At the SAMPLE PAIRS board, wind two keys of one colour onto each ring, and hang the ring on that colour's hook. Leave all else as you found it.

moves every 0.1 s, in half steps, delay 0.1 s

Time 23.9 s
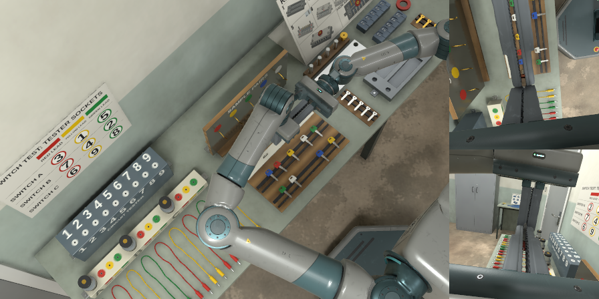C568 R506861407429499429429499571006e636863478 L503871405500600500571500429001e466818330

hold
hold
R499500497
R499498497500500500500
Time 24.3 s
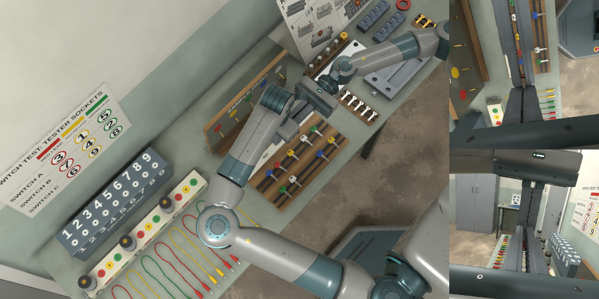C568 R506861407430499429429500570006e636863478 L503871405500600500571500429001e466818330

R501498498494500505500
R506498502487500513500
R510500507476500525500e508612464
R515500510466500532500e507648444
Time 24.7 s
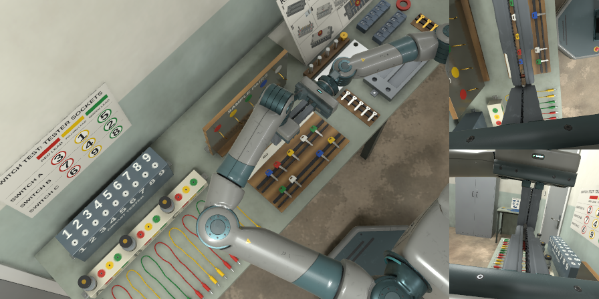C568 R506861408430494429429500570006e636867477 L503871405500600500571500429001e466818330

R515504513460500538500
R516504516459500540500
R514506515465502534500
R512504511472502527500
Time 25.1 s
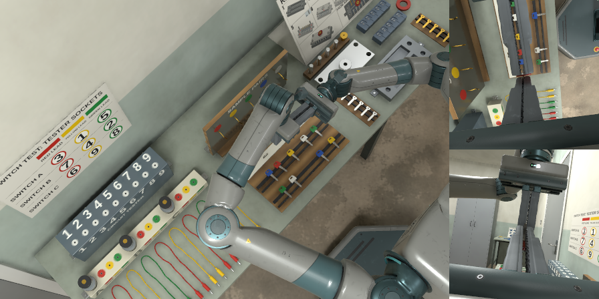C568 R509861410435462434428500570006e637897463 L503871405500600500571500429001e466818330

hold
R504500501
R502500501498500503500
hold
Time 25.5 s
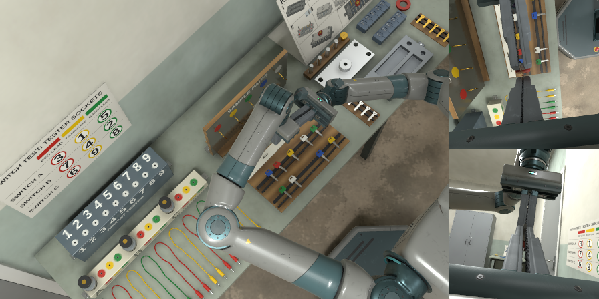C568 R510862411438453437429500571006e636903458 L503871405500600500571500429001e466818330

R501498498
hold
hold
hold
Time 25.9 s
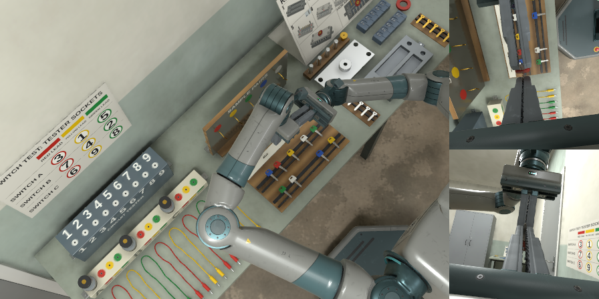C568 R510862411438453437429500571006e636904458 L503871405500600500571500429001e466818330

R502496497
hold
hold
hold
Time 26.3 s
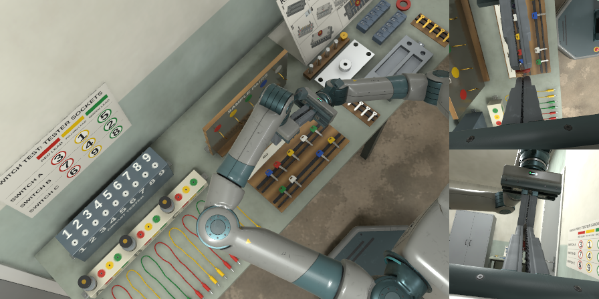C568 R510862411438453437429500570006e636904458 L503871405500600500571500429001e466818330

R502498497500500500514
hold
hold
R501498498
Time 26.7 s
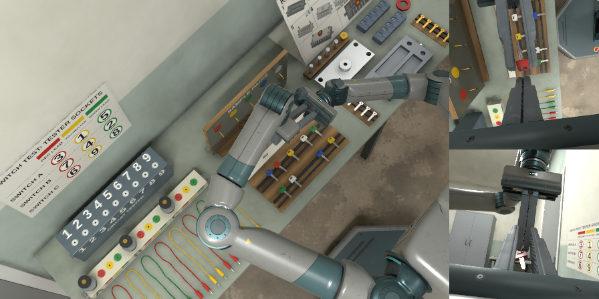C568 R510862411438453437429500570020e636904458 L503871405500600500571500429001e466818330

hold
hold
R503500499 L501498496
R513506509 L493498488
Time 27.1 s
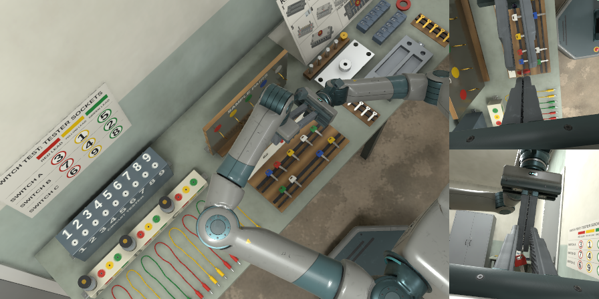C568 R510862411438453437429500570020e636904458 L503871405500600500571500429001e466818330

R526518522503500499500 L485498480
R540538534512494501500 L470498465
R549558538525488502500 L457498454
R544572528545480504500 L444498440
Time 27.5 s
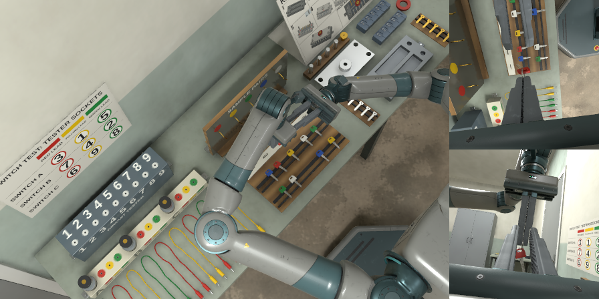C568 R514866415439455435428497570020e640903459 L500871402500600500571500429001e465818327

R534578511562474506500 L435498432e475508420
R522578496570468507500 L431498424e476508414
R516576491574466505500 L429498423e479508413
R512574489574466505500 L437498428e484510424
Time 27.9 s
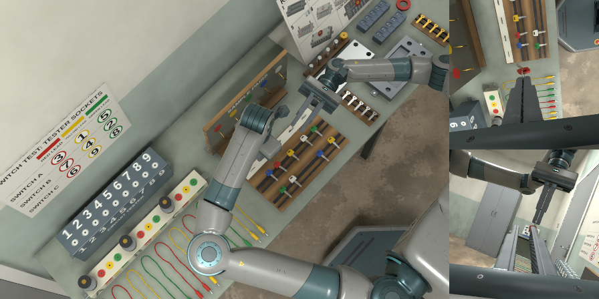C568 R519878417451477416420475554020e639893466 L489870391500600500571500429001e461819315

R510574490576466506500 L445498438
R508574491576466506500 L459498453
R506574492576466506500 L469498467
R503574492576466506500 L483498479
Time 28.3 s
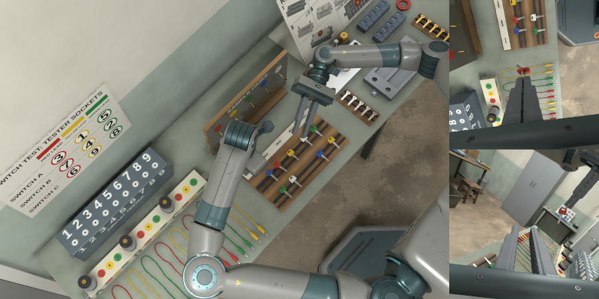C568 R521892415470519406413454518020e626877472 L479871381500600500571500429001e458821301

R501576491576466506500
R498574492576466506500 L501498496
R496574492576468506500
R492574490575468507500 L503498499
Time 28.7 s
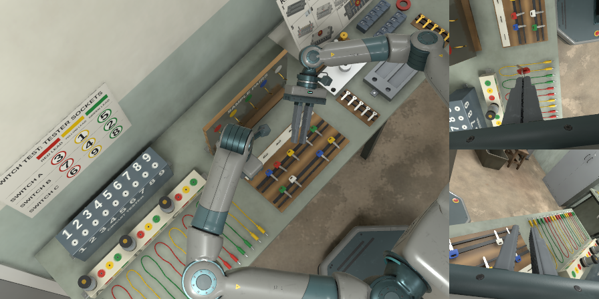C568 R520904414485552416414451486020e618868473 L478871380500600500571500429001e458821300

R487574487575468507500
R481574485575466507500
R476574481576466506500
R472574481576466506500
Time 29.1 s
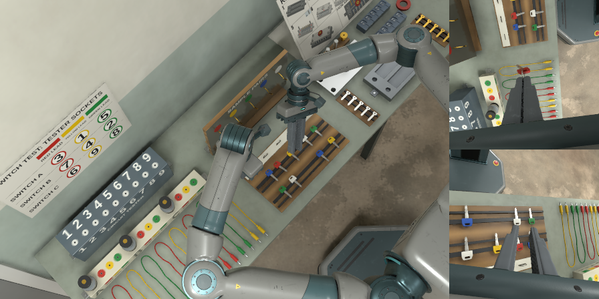C568 R517918412497585447423464447020e602856470 L478871380500600500571500429001e458821300

R470570480575468507500
R469564481569470508500
R472554484560474507500
R479542485549478507500
